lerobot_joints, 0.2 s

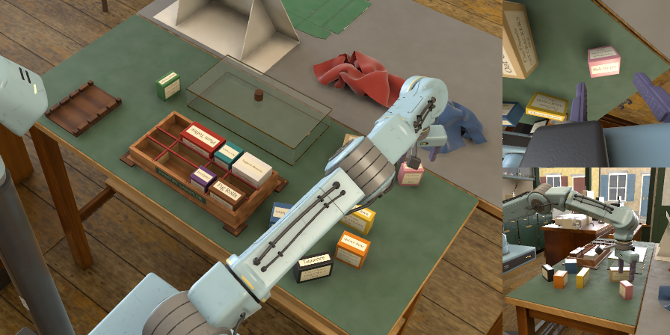R joints 14 69 29 45 -53 85 -60, 761 -61 99, 0 0 -100, 67 -75 0, 63. Torso joints 582. Base. Camera -264 -338 1219, 53 37 -76, 60 -80 3
{"j1.pos": 14.4, "j2.pos": 68.6, "j3.pos": 28.8, "j4.pos": 44.7, "j5.pos": -53.0, "j6.pos": 85.3, "j7.pos": -60.0, "grip.pos": 87, "t1.pos": 582.3, "forward.pos": 0.0, "left.pos": 0.0, "turn_left.pos": 0.0}

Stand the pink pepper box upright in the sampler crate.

{"j1.pos": 14.2, "j2.pos": 69.2, "j3.pos": 28.6, "j4.pos": 44.5, "j5.pos": -52.8, "j6.pos": 84.2, "j7.pos": -58.5, "grip.pos": 87, "t1.pos": 582.2, "forward.pos": 0.0, "left.pos": -0.2, "turn_left.pos": 0.0}
